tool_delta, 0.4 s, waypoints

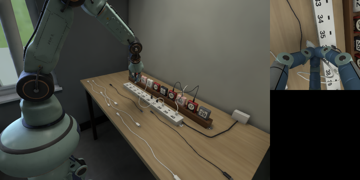R 25 356 810, 10 94 34, 100 -8 -6, 0, tips 0 -8 147, 7 3 147, -5 3 147. Base. Camera 556, 2 48 88, 100 -3 0

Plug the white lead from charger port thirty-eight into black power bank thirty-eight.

R526581482471501458500t500507496i491496495m508495495
